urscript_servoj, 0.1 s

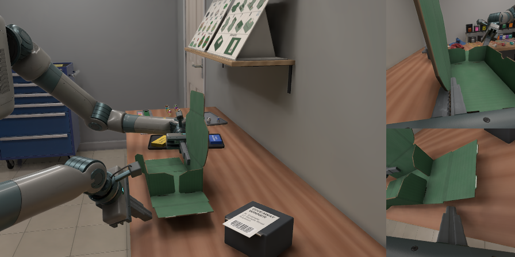R joints 38 56 -64 119 -124 41 57, 549 -152 829, 39 60 -70, 17 -79 -59, 0. L joints 31 33 -29 70 -60 68 -85, 666 162 861, 17 -97 -19, -98 -19 4, 3. Torso joints 733. Base. Camera 666 -987 1298, 1 96 -27, 100 -1 -1
servoj([0.6677, 0.9715, -1.1190, 2.0839, -2.1635, 0.7189, 0.9897]) # right
rq_move(255) # right
servoj([0.5420, 0.5721, -0.5044, 1.2295, -1.0534, 1.1907, -1.4826]) # left
rq_move(250) # left
set_torso([0.733])
set_base([0.000, 0.000, 0.0000])

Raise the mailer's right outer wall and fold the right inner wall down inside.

servoj([0.6998, 0.9306, -1.1188, 2.0227, -2.1295, 0.7325, 0.9629]) # right
servoj([0.5405, 0.5701, -0.5031, 1.2285, -1.0518, 1.1909, -1.4865]) # left
rq_move(254) # left
set_base([0.000, 0.000, -0.0001])
